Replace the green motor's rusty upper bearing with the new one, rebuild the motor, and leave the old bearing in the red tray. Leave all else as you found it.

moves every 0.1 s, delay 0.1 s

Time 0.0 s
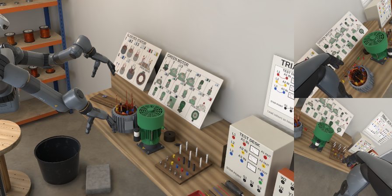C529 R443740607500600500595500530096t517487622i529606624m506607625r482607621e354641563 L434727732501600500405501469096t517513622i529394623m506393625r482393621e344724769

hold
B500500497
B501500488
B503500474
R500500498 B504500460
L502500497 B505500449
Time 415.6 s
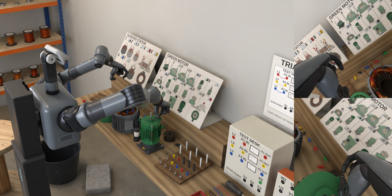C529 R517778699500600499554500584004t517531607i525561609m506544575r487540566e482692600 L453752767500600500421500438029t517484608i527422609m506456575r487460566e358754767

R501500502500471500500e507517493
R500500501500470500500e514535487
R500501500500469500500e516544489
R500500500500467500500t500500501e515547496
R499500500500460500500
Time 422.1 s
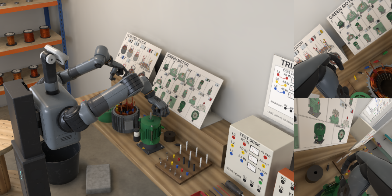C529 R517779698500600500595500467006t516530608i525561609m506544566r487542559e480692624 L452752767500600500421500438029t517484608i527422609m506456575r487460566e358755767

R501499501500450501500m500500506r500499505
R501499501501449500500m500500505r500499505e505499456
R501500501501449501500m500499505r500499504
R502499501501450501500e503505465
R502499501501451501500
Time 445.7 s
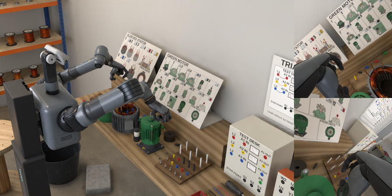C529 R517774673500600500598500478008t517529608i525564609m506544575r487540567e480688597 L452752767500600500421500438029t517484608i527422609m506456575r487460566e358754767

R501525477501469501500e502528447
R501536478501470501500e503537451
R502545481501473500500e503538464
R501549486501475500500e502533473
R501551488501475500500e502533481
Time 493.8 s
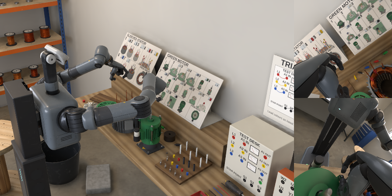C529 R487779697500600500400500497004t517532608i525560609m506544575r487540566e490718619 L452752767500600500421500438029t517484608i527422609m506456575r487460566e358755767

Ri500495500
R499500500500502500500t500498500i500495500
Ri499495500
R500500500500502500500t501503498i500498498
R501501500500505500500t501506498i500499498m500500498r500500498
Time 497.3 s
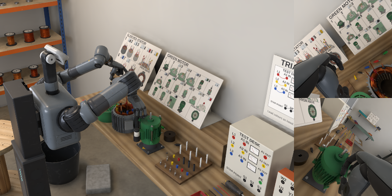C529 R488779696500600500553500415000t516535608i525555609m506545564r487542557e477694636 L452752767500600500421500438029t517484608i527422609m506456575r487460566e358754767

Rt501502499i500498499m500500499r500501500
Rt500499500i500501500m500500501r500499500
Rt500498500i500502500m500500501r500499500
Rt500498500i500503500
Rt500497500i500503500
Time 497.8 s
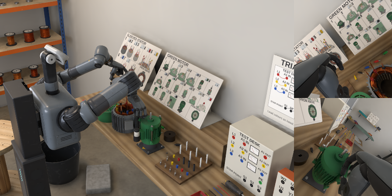C529 R488779696500600500553500415000t516534608i525556609m506545564r487542557e477694636 L452752767500600500421500438029t517484608i527422609m506456575r487460566e358754767

Rt501493500i501507500m500500502r500500502
Rt501494500m500499505r500499505
Rt501498500m500499507r500498506
Rm500499507r500499506
R500499500m500500505r500500505
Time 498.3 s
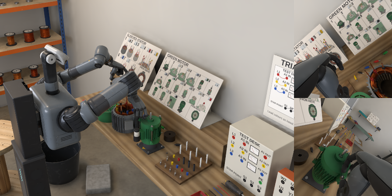C529 R488779696500600500553500415009t517528608i525563609m506544570r487540562e477694636 L452752767500600500421500438029t517484608i527422609m506456575r487460566e358754767

R500494500
R500488500m500500502r500500502e494488499
R503483498500497500500m500500501e491481497
R506481496500491500500e494482489
R514482491500481500500
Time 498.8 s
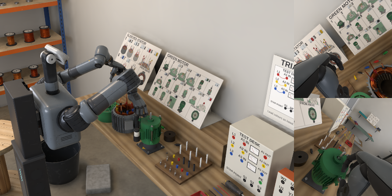C529 R488773695500600500556500417008t517529607i525563609m506543575r487540566e474688634 L452752767500600500421500438029t517484608i527422609m506456575r487460566e358754767

R522484487500472500500
R524486485500468500500
R525487485500467500500
R525489486500467500500
R525490486500467500500
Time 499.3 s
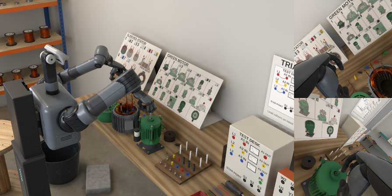C529 R500765688500600500591500458008t517529607i525563609m506543575r487540566e478684612 L452752767500600500421500438029t517484608i527422609m506456575r487460566e358755767

R525492486501467501500
R525496485501468501500
R526499484500467500500
R525505485500468500500
R523514487501469500500
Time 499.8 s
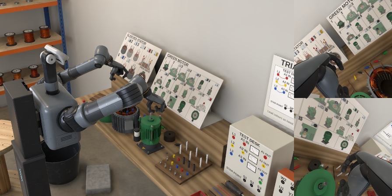C529 R513763681500600499598500518008t517529607i525563609m506543575r487540566e479690587 L453752767500600500421500438029t517484608i527422609m506456575r487460566e358755767

R521525488501472500500e499516474
R517539490500475500500e503518485
R512548492500479500500e506519493
R511552494501481500500e508520498
R510552495501481501500e509519501
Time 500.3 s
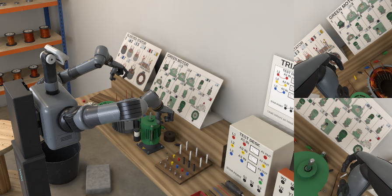C529 R522778675500600499582500558008t517529607i525563609m506543575r487540566e480698579 L452752767500600500421500438029t517484608i527422609m506456575r487460566e358755767

R509552494500480501500e510520505
R510552494500480500500e511521509
R510552494501481500500e511522512
R509549495501483500500
R506540497501488500500
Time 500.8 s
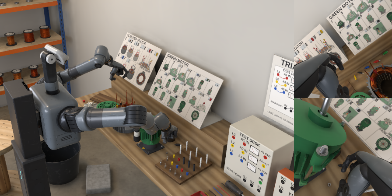C529 R528808672500600500552500585008t517529607i525563609m506543575r487540566e486711585 L452752767500600500421500438029t517484608i527422609m506456575r487460566e358755767

R503528498
R500514499500499500500
hold
R500499501
hold
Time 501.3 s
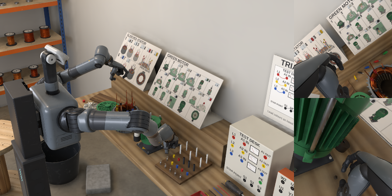C529 R529819671500600500545500589008t517529607i525563609m506543575r487540566e488716586 L452752767500600500421500438029t517484608i527422609m506456575r487460566e358754767

R500501501
R498504502
R496508503
R496509503
R497509502
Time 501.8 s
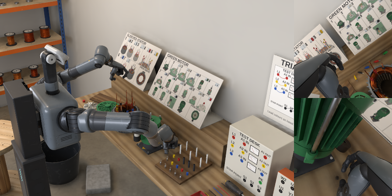C529 R528820672500600500546500589008t517529607i525563609m506543575r487540566e488718586 L452752767500600500421500438029t517484608i527422609m506456575r487460566e358754767

R498507502
R499507500
R500506500
R500506500
R500503500
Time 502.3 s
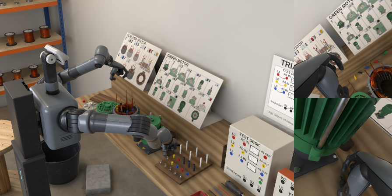C529 R528825673500600500546500589008t517529607i525563609m506543575r487540566e489723586 L452752767500600500421500438029t517484608i527422609m506456575r487460566e358754767

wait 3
R500503500
hold
Ri500501501
hold
Ri500502501
Rt501501501
R500502499
R500501499
hold
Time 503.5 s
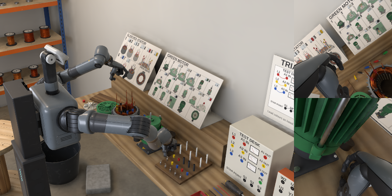C529 R528825673500600500546500589007t518530608i525564609m506543575r487540566e489723586 L452752767500600500421500438029t517484608i527422609m506456575r487460566e358755767

hold
Rt500504500i500496500
hold
Ri500495500
Rt500502500i500495500
Ri500495500
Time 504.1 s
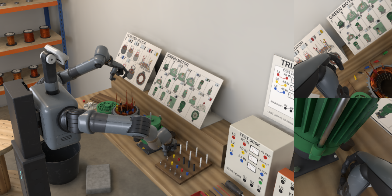C529 R528825673500600500546500589001t518534607i525559609m506543575r487540566e489723586 L452752767500600500421500438029t517484608i527422609m506456575r487460566e358754767

Rt500502500i500495500
Rt500503500i500498500
Rt500500499i500499499
Rt500502498i500498498m500500498r500500498
Rm500500497r500500497
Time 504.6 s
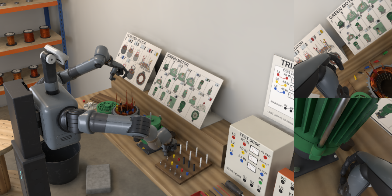C529 R528825673500600500546500589000t518534607i525556609m506543575r487540566e489723586 L452752767500600500421500438029t517484608i527422609m506456575r487460566e358754767

R500501500t500504499i499496499m500500497
Rm500500497r500500497
Rm500500497
R500500500i500496498m500500497r500501498
R500498500t501505498i499495497m500500497r500501498
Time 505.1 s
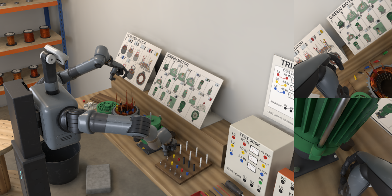C529 R528825673500600500546500589000t517534607i525555609m506544569r487540562e489723586 L452752767500600500421500438029t517484608i527422609m506456575r487460566e358754767

R500496500
R500494499t502506498i500494497m500500497r500500497
R500491500
R500490500t502507497i500493496m500500498r500501497
R500490500m500501498
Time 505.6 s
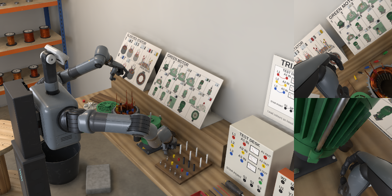C529 R528822673500600500546500589000t517535607i525555609m506544566r487541559e488721586 L453752767500600500421500438029t517484608i527422609m506456575r487460566e358755767

R500490500
R500490500
R499492500
hold
hold
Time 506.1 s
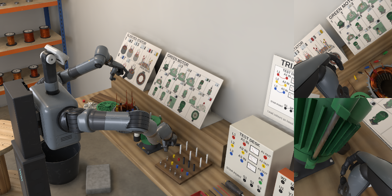C529 R527817673500600500546500589000t517535607i525555609m506545564r487542557e488716585 L452752767500600500421500438029t517484608i527422609m506456575r487460566e358754767

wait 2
R501478500
R501455500
R500445500e487461494
R499447500e487475486
R499447500e487483482
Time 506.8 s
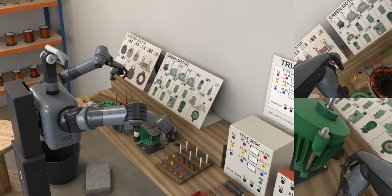C529 R528800673500600500546500589000t517535607i525555609m506545564r487542557e483703582 L452752767500600500421500438029t517484608i527422609m506456575r487460566e358754767

R500447500e488486484
R499448500e488486487
R496448501
R483460501
R469476501
